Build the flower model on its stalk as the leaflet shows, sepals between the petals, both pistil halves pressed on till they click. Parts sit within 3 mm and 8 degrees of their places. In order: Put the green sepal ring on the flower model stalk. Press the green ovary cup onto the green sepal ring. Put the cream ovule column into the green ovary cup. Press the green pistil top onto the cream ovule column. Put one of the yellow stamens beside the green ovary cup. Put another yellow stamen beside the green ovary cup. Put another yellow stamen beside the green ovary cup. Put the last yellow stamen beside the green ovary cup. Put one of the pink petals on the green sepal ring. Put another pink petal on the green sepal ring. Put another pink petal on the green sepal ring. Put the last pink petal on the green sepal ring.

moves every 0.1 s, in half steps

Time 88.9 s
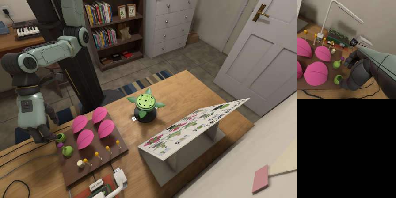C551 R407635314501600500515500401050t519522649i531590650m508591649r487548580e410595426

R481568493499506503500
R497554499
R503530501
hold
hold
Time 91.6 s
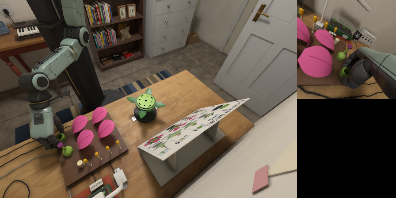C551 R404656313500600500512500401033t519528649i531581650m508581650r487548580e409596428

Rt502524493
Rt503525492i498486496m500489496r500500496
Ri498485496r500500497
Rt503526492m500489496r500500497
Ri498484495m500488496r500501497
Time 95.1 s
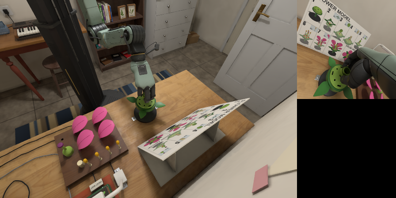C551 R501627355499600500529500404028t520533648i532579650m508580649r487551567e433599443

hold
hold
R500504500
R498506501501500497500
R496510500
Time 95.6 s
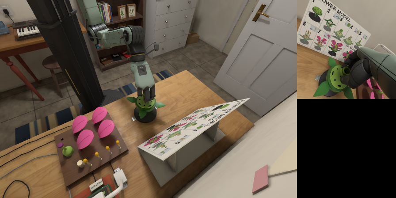C551 R501628355501600500529500404028t520533648i532579650m508580649r487551567e433599443

R496510500
R498512501
R501512502
R500510500
R500508500
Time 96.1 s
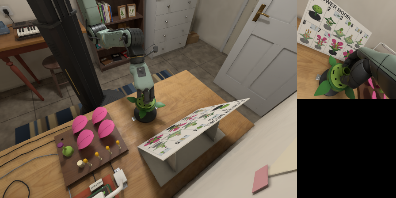C551 R501630355501600500529500404028t520533648i532579650m508580649r487551567e432599444

R500504500
hold
hold
R500504500
R500508500
R500512500
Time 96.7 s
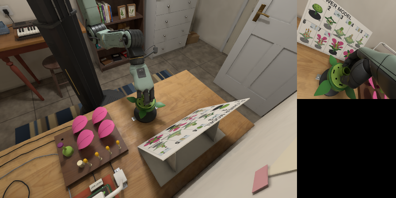C551 R501631355501600500529500404028t520533648i532579650m508580649r487551567e432599444

R500514500
R500514500
R500514500
R500518500
R500522500
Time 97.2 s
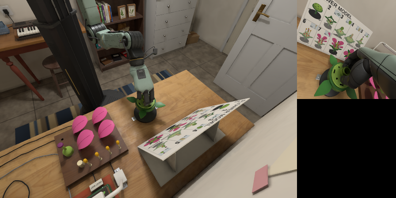C551 R501633355502600499529499404027t520532648i532579650m508579649r487551567e431599444

R498526501
R499530503
Ri496483495
hold
R500528500
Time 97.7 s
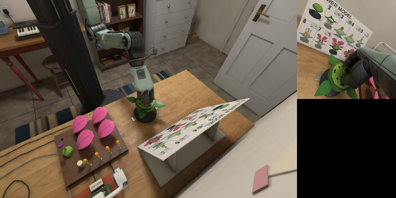C551 R501633355502600499529498404028t519532648i531579650m508579648r487551567e431599445

hold
hold
R500518500
R500506500t503529491i498485496m500489496
R502504499t501511498i499494499m500495499
Rt500499500i500499500m500499500
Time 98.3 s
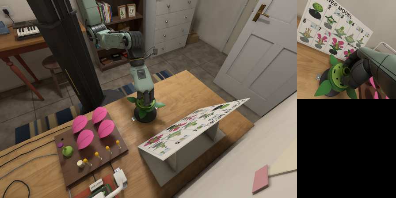C551 R501633355501600500529500404029t519531648i531579650m508579649r487551567e432599444

Ri500501500m500501500
Rt500500499
Ri500501500m500501500
Rt500499500i500503500m500503500
Rt500494500i499507500m500507500r500499503
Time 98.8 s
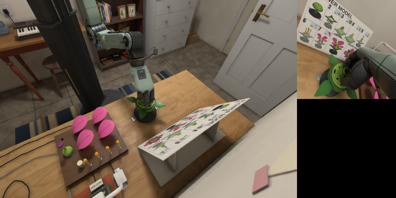C551 R501633355501600500529500404033t519529648i531581650m508581649r487551567e432599444

Rt500492500i499508499m500510500r500498507
R500502500t500495501i500505500m500506501r500497508
R500498500t500499501m500502501r500498508
R497478499r500499506
R492454493500502500500t500503500i500499500r500500504
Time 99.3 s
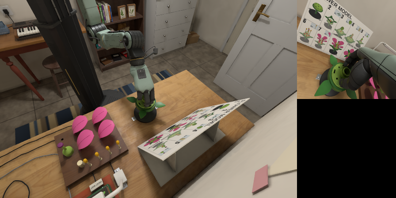C551 R501631355501600500529500404047t519523649i531589650m508589650r487548578e432599444

R471454469500510500500t500506500i500496500m500496500
R446468445500520500500i500495500m500495500
R434478431502524499500t500505500i500495500m500495500
R431482426501526502500t501506499m500497499
R431486426501526502500t501500500m500499500
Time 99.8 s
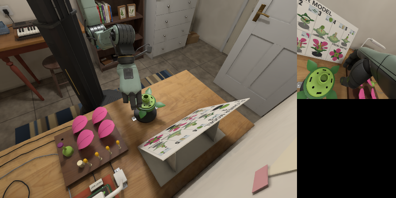C551 R487622341501600500512500401034t519530649i531583650m508584650r487548579e433597436

R432488428498524501500t500499500m500499500
R429492427498526501500t500498500
R427498428499526503500
R429500427499526503500
R429502427499524503500
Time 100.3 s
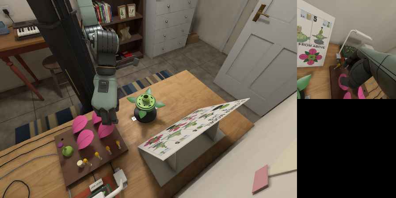C551 R468619320501600501488501401034t520529648i531582650m508583650r487548579e433593424

R431508426498524501500
R432518428498526501500
R434530431498526501500
R437542434498526501500
R439552438499526503500
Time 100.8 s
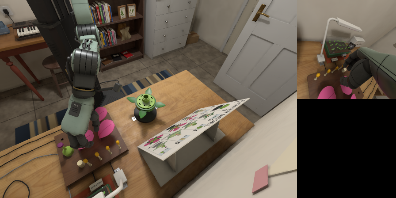C551 R449625301501600501464501407034t520529648i531582650m508583650r487548579e431587410

R442558441499526503500
R447560443496524502500
R452558447496520502500
R467556467498514501500
R487552486
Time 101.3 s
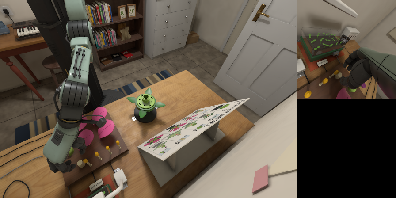C551 R436641286500600501446501416034t520529648i531582650m508583650r487548579e430578397

R499538498
R503516501
hold
hold
hold
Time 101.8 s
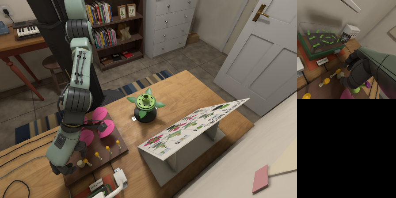C551 R435645286500600500446500416034t520529648i531582650m508583650r487548579e430577397

R500518500
R499532503
R499534503
R498530501
R500518500
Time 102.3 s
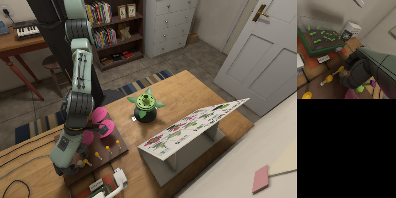C551 R435651286500600500446500416034t520529648i531582650m508583650r487548579e430577396

hold
hold
hold
Rt500503500i500496500m500497500
Rt500504500i500495500m500495500
Ri500495500
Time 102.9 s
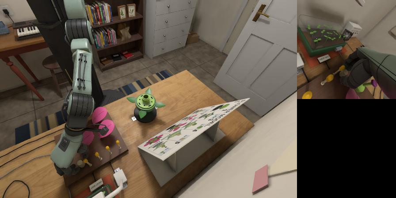C551 R435652286500600500446500416029t520531648i531579650m508580650r487548579e430577396

Rt500503500i500495500m500495500
Rt500503500i500495500m500495500
Rt499503500i500495500m500495500
Rt499503500i500494500m500495500
Rt500504500i500494500m500495500
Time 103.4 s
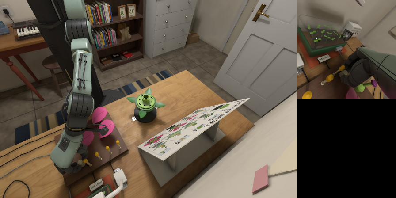C551 R435652286500600500446500416018t519536648i531572650m508573650r487548579e430577396

Rt500499500i500494500m500495500
Rt500502499i499499499m500499499
Rt501507498i499498498m500499498r500500498
R500504500t501512497i499498498m500498498r500500496
Ri499496499
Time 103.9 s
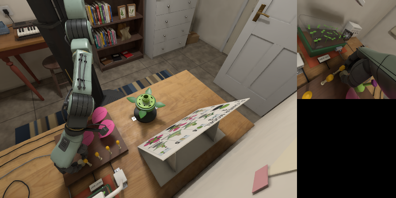C551 R435652286500600500446500416015t519537648i531570650m508571649r487548578e430577396

Rm500496499r500500496
Rr500500497
Ri499495498r500500497
Rr500501497
R500490500
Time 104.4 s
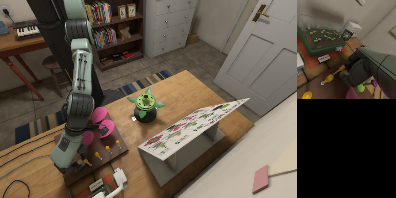C551 R435652286500600500446500416014t519537648i530570650m508571650r487548573e430577396

R500470500r500501497
R503452507
R508438518500498500500r500501497
R512436532500494500500
R517440547500490500500
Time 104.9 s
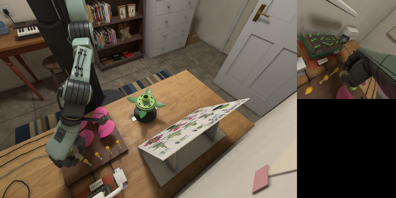C551 R437638290500600499448499415014t519537648i530570650m508571650r487550568e429582402

R521444556502490499500m500496498r500502499
R524442562502488499500
R526438567503486501500
R529436573503486501500
R535438576503486501500
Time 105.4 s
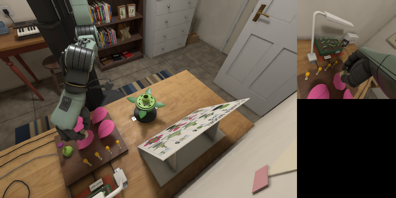C551 R443621307500600499458499409014t519537648i530570650m508571649r487552567e429590416

R547452580502484499500
R559468581502484499500
R567486579503486501500
R573498579504486500500
R579502576504484500500
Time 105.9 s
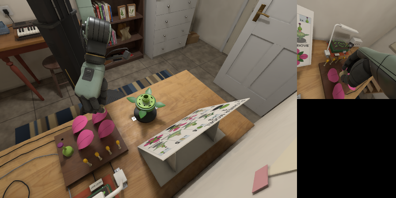C551 R459613329500600499471499404014t519537648i530570650m508571649r487552567e431596429

R580502574502484499500
R584504567502486499500
R590504562502486499500
R595504553502484499500
R598504546502484499500
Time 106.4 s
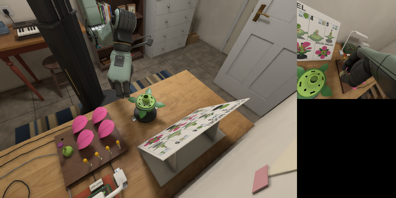C551 R480612346500600499483499401014t519537648i530570650m508571649r487552567e435597437

R598506541502486499500
R594510536502486499500
R562526525
R525544511502496499500
R503536503
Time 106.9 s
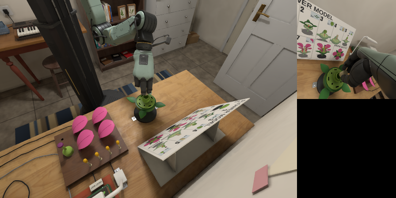C551 R501617356499600500494500400014t519537648i530570650m508571649r487552567e441596439

hold
R499504498499500498500
hold
hold
hold
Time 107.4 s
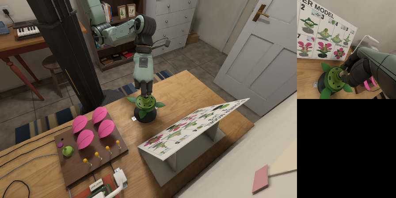C551 R501620356500600500495500400014t519537648i530570650m508571649r487552567e440596439

hold
hold
hold
R500506500498500501500
R499510498
R499512498i500496499
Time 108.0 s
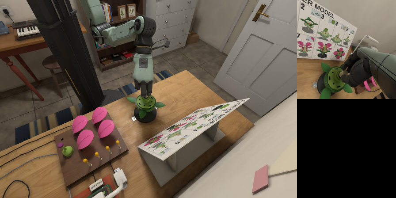C551 R501620355500600499495499400014t519537648i530570650m508571649r487552567e440597440

R500512500
R500514500499500498500
R500514500
R498512501
R498512501
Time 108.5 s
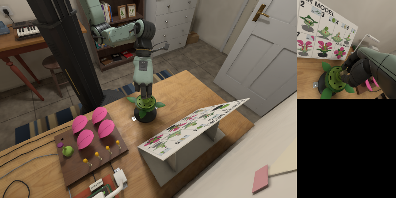C551 R501624355500600499495499400014t519537648i531570650m508571649r487552567e439597441

R500514500
R500514500
R500514500
R500514500
R500510500
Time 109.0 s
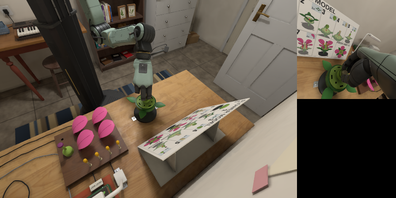C551 R501627355500600499495499400014t519537648i531570650m508571649r487552567e438597441

hold
hold
R500502500
hold
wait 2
Rt501506499i499498500m500498500
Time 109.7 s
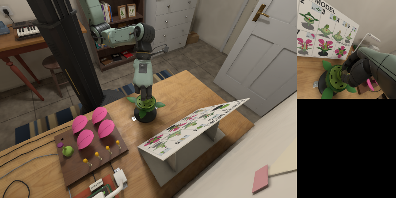C551 R501627355500600499495499400014t519537648i531570650m508571649r487552567e438597441

Rt500501500i500499500m500499500
Rt500499500i500501500m500501500
hold
Rt500500499i500502500m500502500
Rt500499500m500502500
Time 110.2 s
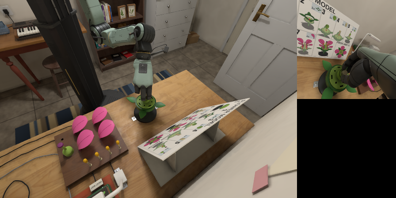C551 R501627355500600499495499400017t519535648i531571650m508572649r487552567e438597441

Rt500496500i500504500m500505500
Rt500493500i500509499m500510500r500498505
Rt500495501i500509500m500508501r500499506
Rt500499500r500499506
R499494498t501500500i500503500m500502500r500499506
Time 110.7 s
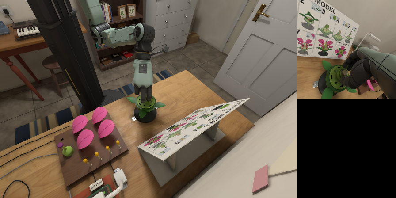C551 R501627355500600499495499400032t519530649i531581650m508581650r487551574e438597441

R494472496t501496500i500505500m500505500r500498505
R476462487t500492500i500508500m500508500r500498505
R447480467t500492500i500508500m500508500
R423502452m500505500
R414510447t500498500
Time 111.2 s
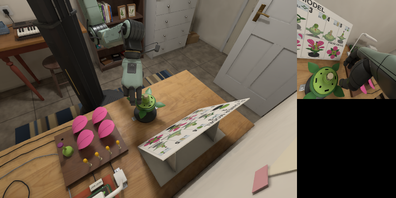C551 R491621348500600499495499400049t519522648i531590650m508590650r487548579e435598439

R416508446
R416508446
R416510446
R416510446
R416508446
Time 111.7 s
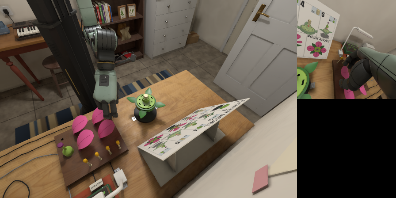C551 R465624332501600500495500400050t519521648i531590650m508591650r487548579e428598436

R416508446
R416510446
R416508446
R417508448
R417508448
